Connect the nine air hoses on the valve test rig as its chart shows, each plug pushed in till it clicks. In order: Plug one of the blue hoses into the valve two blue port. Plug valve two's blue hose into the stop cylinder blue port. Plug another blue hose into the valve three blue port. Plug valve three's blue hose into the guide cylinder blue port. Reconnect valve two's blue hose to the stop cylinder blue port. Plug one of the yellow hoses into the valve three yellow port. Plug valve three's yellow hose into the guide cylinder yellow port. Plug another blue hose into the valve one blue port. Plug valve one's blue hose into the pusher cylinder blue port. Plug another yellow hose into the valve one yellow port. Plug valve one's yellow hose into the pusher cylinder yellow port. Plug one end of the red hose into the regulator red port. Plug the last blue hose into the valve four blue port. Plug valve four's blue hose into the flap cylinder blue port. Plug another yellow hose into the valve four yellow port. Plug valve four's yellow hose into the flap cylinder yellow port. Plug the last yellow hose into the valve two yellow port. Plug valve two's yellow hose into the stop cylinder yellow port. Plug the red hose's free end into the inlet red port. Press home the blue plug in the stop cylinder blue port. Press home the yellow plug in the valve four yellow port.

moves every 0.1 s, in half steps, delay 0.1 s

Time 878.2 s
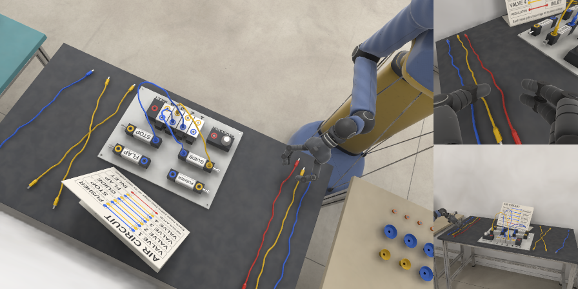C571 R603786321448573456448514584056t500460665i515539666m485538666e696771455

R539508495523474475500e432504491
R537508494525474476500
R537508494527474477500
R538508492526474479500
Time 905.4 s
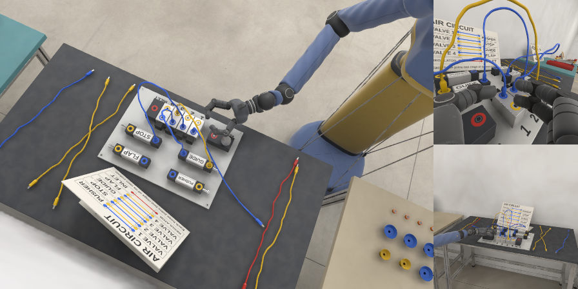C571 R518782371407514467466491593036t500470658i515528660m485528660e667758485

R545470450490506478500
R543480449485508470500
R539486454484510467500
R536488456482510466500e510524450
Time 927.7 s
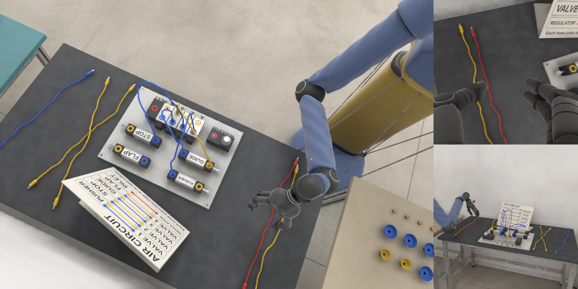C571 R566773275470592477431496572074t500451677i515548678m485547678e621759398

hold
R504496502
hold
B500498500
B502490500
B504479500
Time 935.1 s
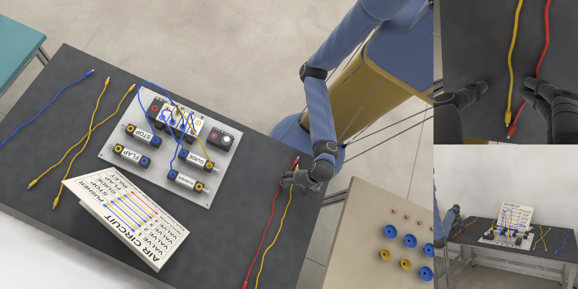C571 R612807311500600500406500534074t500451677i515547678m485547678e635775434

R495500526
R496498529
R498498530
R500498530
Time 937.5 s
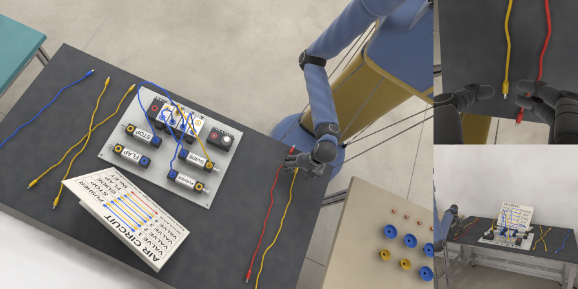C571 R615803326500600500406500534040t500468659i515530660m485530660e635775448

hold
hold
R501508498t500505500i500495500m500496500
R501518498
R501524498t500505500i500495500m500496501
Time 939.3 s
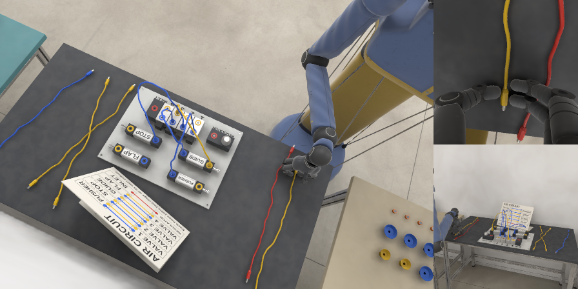C571 R615812326500600500406500534013t500481658i515516660m485517660e639775449

Rt500503500i500495500m500495500
Rt500499500i500496500m500499500
Rt500498500i500496500m500501500
Ri500495500
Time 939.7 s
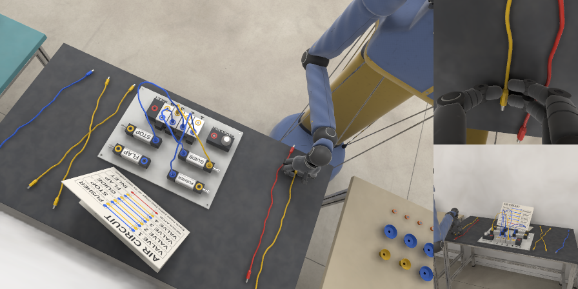C571 R615812326500600500406500534009t500481658i515512660m485514660e639775449

hold
Ri500496500
Ri500495500
R504500500502500501500
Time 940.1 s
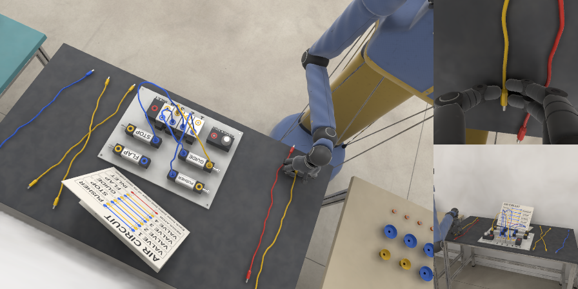C571 R615812326500600500406500534009t500480658i515508660m485515660e639775449

Ri500495500
Rt500503500i500499500m500499500
Rt500506498i500498498m500496499
Rt500509496i500495497m500494497
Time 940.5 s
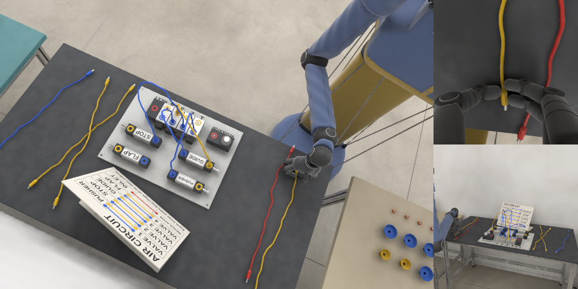C571 R615812326500600501406500534007t500481658i515506660m485515660e638775449

R502502501t500509496m500493497
Ri500494497
hold
hold
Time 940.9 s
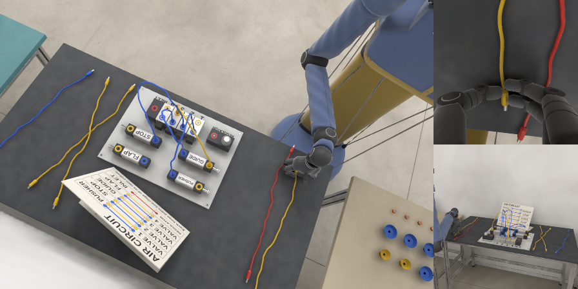C571 R615812326500600501406500534005t500483658i515506660m485514660e638775449

R502496501t500512494i500491495m500490495
R502490501t500517490i500487492m500486493
R502484501t500515491i500487492
R502476501t500511494i500490494m500489495
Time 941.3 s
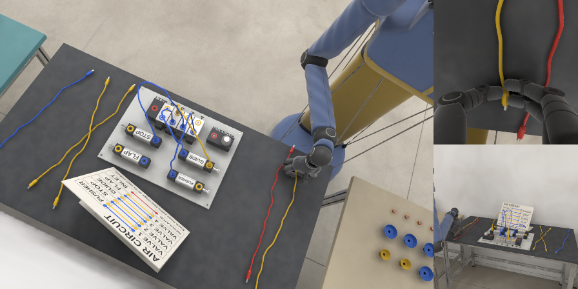C571 R615811326500600501406500534002t500485657i515506660m485514660e637775449

R492460503t500510495i500491495
R478446506497500501500t500511495i500490494
R464442513487504510500t500512494i500488493m500488494
R456446523478508517500t500514492i500487491m500486493
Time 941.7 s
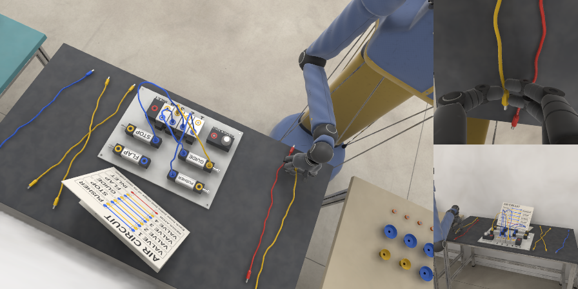C571 R610802327497600497406499535003t500485657i515506661m485515660e634774450

R450454531472512521500t500515491i500485490m500485492
R449460533470514520500t500516491i500484490m500484492
R447466534469516522500
R443468537469516522500i500485490
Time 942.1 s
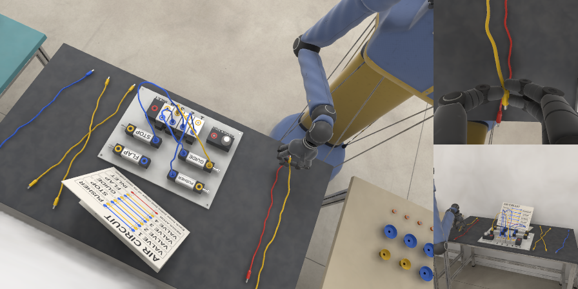C571 R598793333482596478411494545002t500486657i515505661m485515660e627770468

R438470539470516520500
R437472541469516517500
R441476538470516515500
R445480538473518517500e636494553
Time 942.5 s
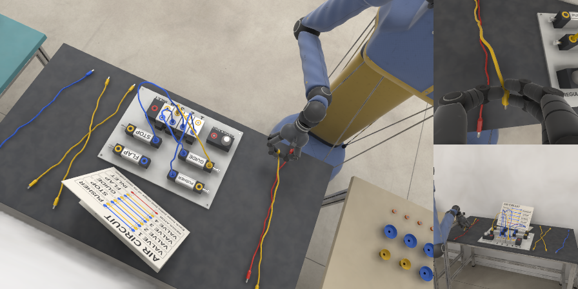C571 R584787340469587462417495555002t500486657i515505661m485515660e641767483

R442482541473520517500e598480561
R426482547473518519500e569470568
R419484553469518517500e573470563
R417482552468518519500e535462571
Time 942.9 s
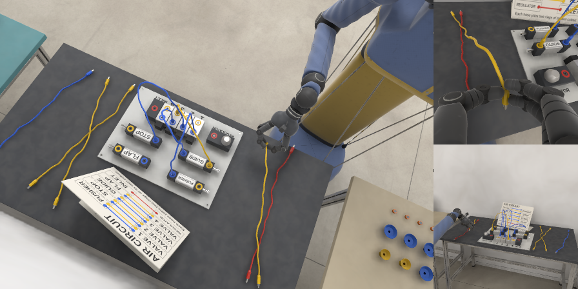C571 R570783349454574451426498567002t500486657i515506661m485515661e657762494

R415484553468518519500e516460574
R412486554467516521500e510460569
R410488553465512520500
R410492553467508523500
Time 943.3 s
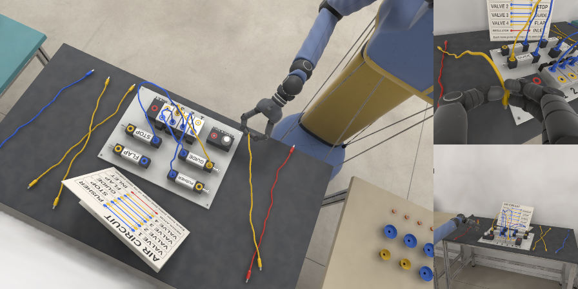C571 R551780360440555442433505574002t500486657i515506662m485515661e658754508

R411496551467504523500
R412498550466500525500
R413500546469496526500e476474536
R413504546471492527500
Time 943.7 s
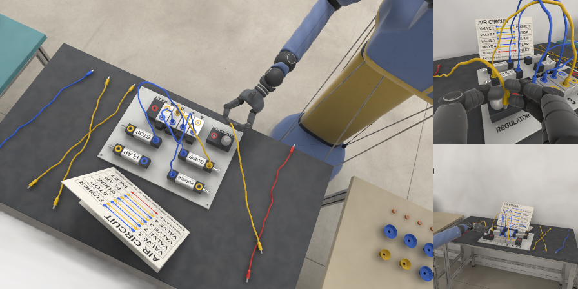C571 R532778369433531432432510572002t500486657i515506662m485515661e655748517

R413508541473490528500
R410512538474488526500
R417516528481492520500
R425522518492496510500
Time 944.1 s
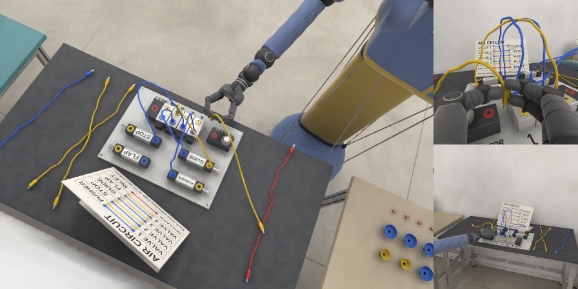C571 R514780377435507424425510565002t500486657i515506662m485515661e645747518

R439524505e451508483
R459524494500500500500e459508483
R481518490
hold
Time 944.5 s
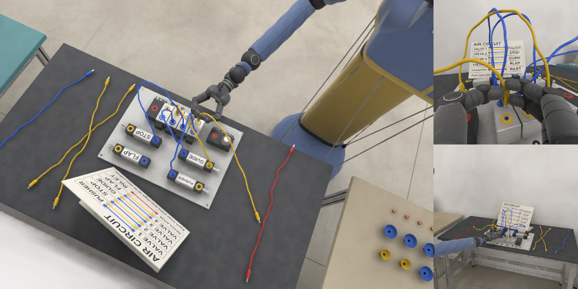C571 R504785377436505423424510564002t500486657i515506662m485515661e638749515

R501500498
hold
hold
R502502501507500503500
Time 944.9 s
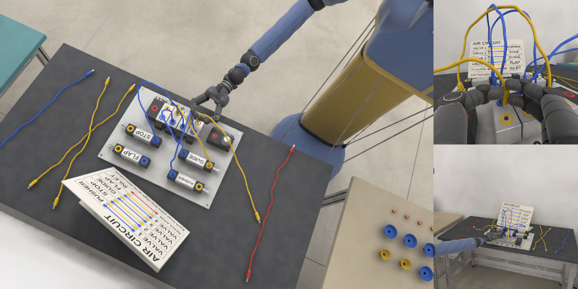C571 R504785376436506424424510565002t500486657i515507662m485514661e638749515

R504506502513500505500
R504506500517500505500
R504506500517500505500
R504506500517500505500
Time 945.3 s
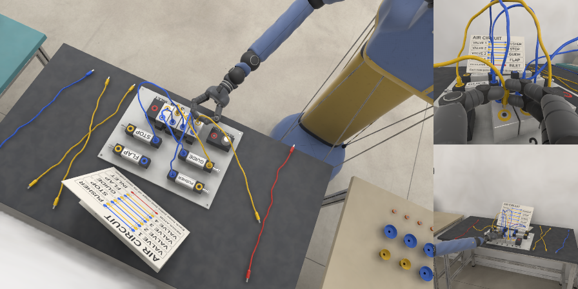C571 R504787377435511424424500565002t500486657i515507662m485514661e636747517

R506508500515500506500
R504510500509500504500
R503512499
R501510498
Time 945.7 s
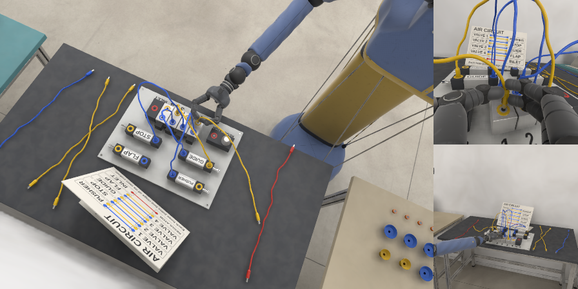C571 R505790377435515425424494565002t500486657i515507662m485514661e635747517

R502508501t500516491i500483488m500484491
R502510501
R502514501
R503518499
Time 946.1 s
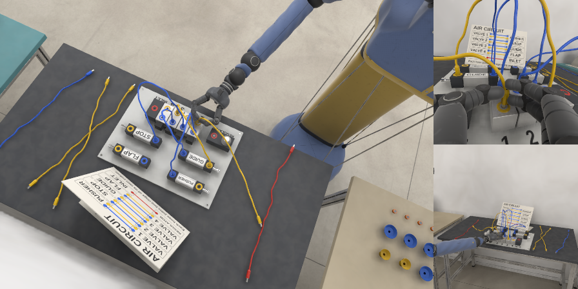C571 R504792377435515425424494565001t500486657i515507662m485513660e635747516

R503520499
R503520499
R503524499
R503524499
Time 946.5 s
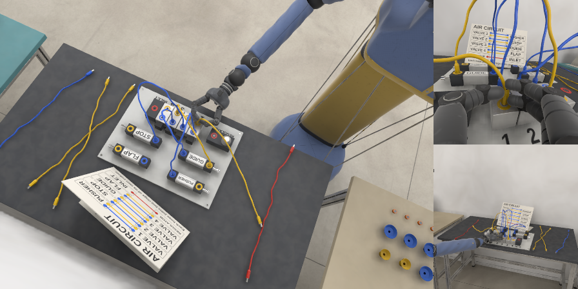C571 R505794377435515425424494565001t500486657i515507662m485514660e635748515

hold
hold
hold
R501510498
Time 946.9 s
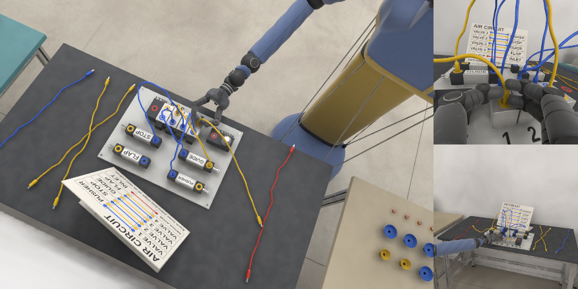C571 R505794377435515425424494565001t500486657i515507662m485514660e635748515

R501504498
R501500498
R501496498e494498504
Re492498503
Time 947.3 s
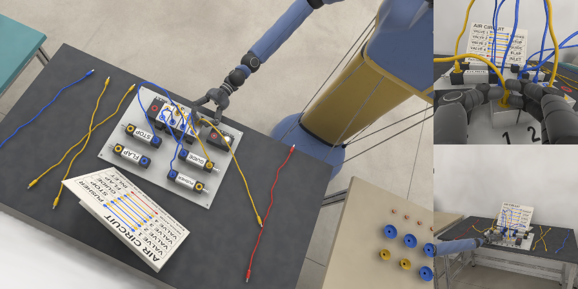C571 R505794377435516426424494565001t500486657i515507662m485513660e635748516

R501496498
hold
hold
R501502498
R501504498
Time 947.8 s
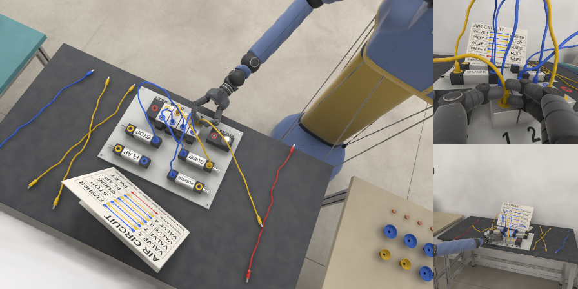C571 R505794377435515425424494565001t500486657i515507662m485514660e635748516

hold
Ri500484489
Rt500510494i500491492m500490494
Rt500499499i500505496m500501498
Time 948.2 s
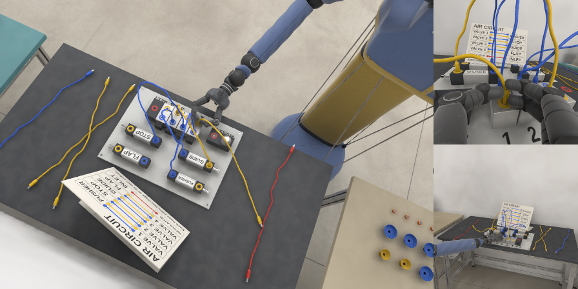C571 R505794377435515425424494565002t500486657i515507662m485514660e635748516

Rt500491501i500513498m500508500
Rt500490502i500513498m500509500
Rt500490503i500512499m500509501
Rt500496501i500506500
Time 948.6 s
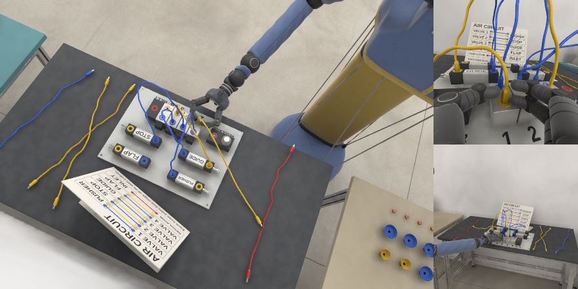C571 R504795377435515425424494565023t500476658i515522660m485521660e635748516

Ri500501500m500504501
R502496501i500500501m500503501
R508490508i500500501
R515484515i500501500m500502500
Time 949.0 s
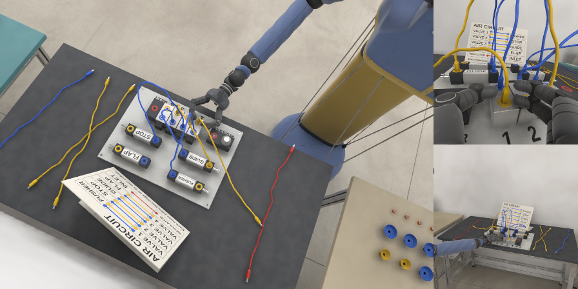C571 R505794377435515426424494565027t500475658i515524661m485525661e635748517

R529478530i500500499m500499499
R539472542
R548464555m500498500
R552458557t500495500i500505500m500503500e544454555
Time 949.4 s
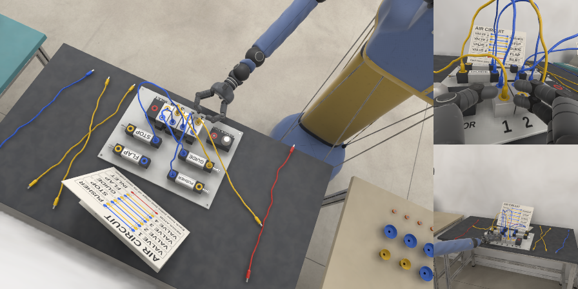C571 R512789386435516426424494565027t500475658i515524660m485525660e643742525

R542448539498504499500t500488502i500513504m500512504e539462542
R526442515497510497500t500487505i500514506m500514506
R516436504498520490500m500510505
R508434506495528485500
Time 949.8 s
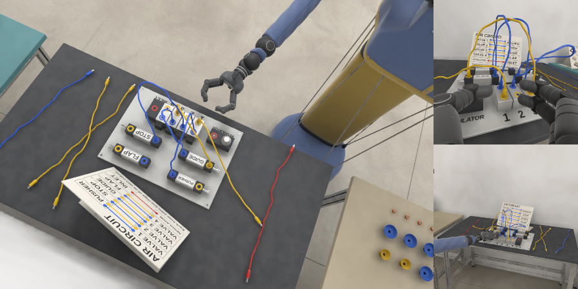C571 R518778391430517430429498570052t500462663i515537665m485537665e652737530

R501434507494532482500
R494440508493532480500
R487442510493530475500e513526469
R480446511493530475500t500499500e495524472
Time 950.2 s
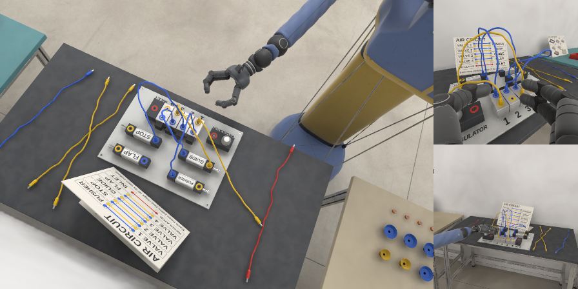C571 R517765394420526446447511584054t500461664i515538666m485538666e660743524

R479452509496530474500t500499501e482530466
R478460506496530474500
R479464504496530474500
R477470503497530475500
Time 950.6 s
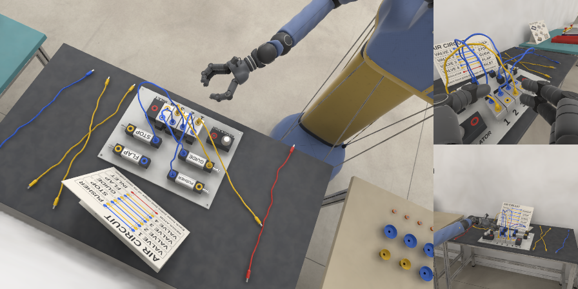C571 R512757397416539462469523592055t500460665i515538666m485538666e656750515

R480478502498526480500
R481484499498524484500
R486490498499518487500
R488492497499512491500
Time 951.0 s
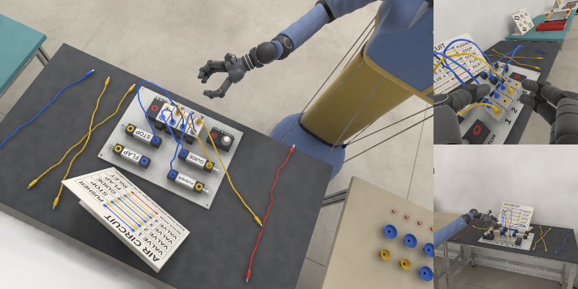C571 R508754397417550474487527595055t500460665i515538666m485538666e652758502

hold
R498498499
hold
hold
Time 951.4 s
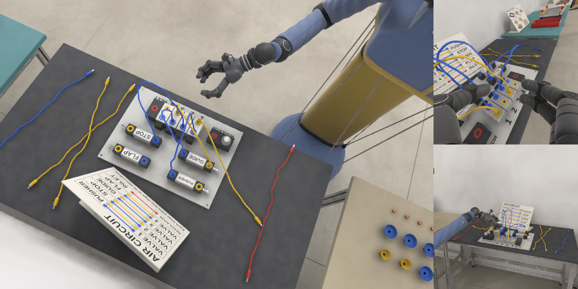C571 R507754398417551476490528596055t500460665i515538666m485538666e650760499

hold
hold
hold
R503496497
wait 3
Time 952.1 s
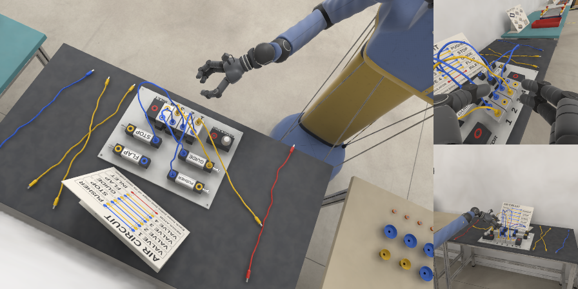C571 R507754397417551476490528596055t500460665i515538666m485538666e650760499

B499504500
B498515500
B495530500
B493543499
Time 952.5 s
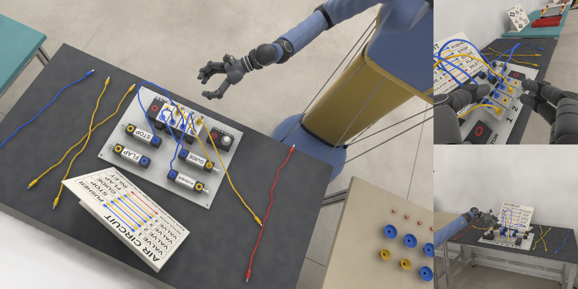C571 R511754395418551476490528596055t500460665i515538666m485538666e656760496

B491553499
B491556499
B491554500
R497504503501502498500 B493545500
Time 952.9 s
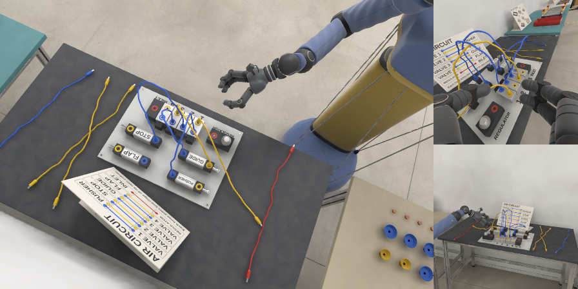C571 R534753385417551477490527596055t500460665i515538666m485538666e676760486

B495531500
B497516499
hold
hold
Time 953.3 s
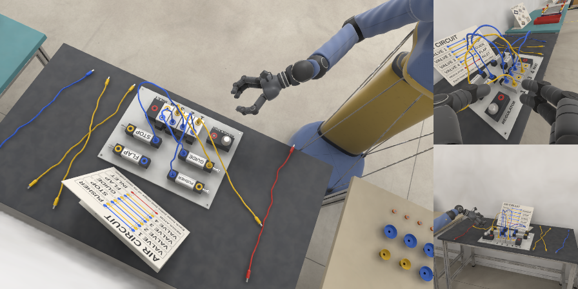C571 R540754382417552478491527596055t500460665i515538666m485538666e684760482

hold
hold
hold
hold
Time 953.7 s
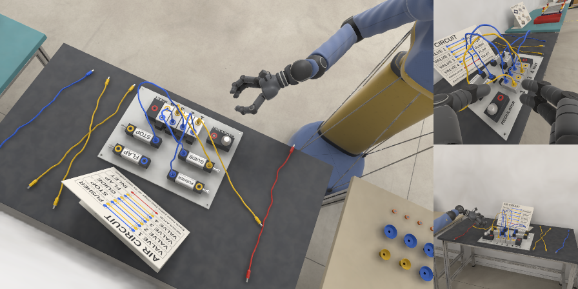C571 R540754382417552478491527596055t500460665i515538666m485538666e684761482

hold
hold
hold
R503496499
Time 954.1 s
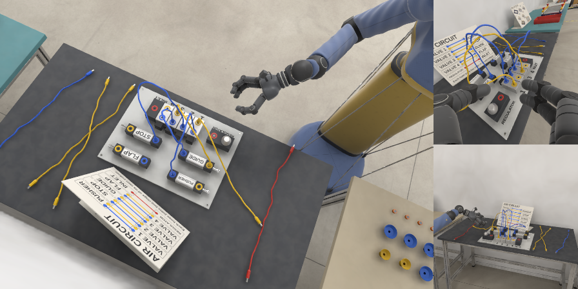C571 R540754382417552478491527596055t500460665i515538666m485538666e684761482

R501498487
R494504463499502497500
R490510437498504488500e458532430
R493514414497506477500e430536408
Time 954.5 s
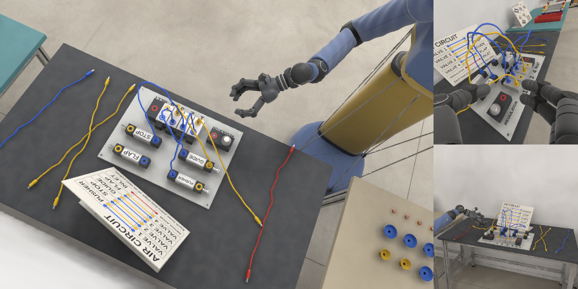C571 R539755375419554478493529596055t500460665i515538666m485538666e680765473

R497516403494508467500e398526412
R504518398494510463500e365506434
R509520395495512461500
R514522395494512463500
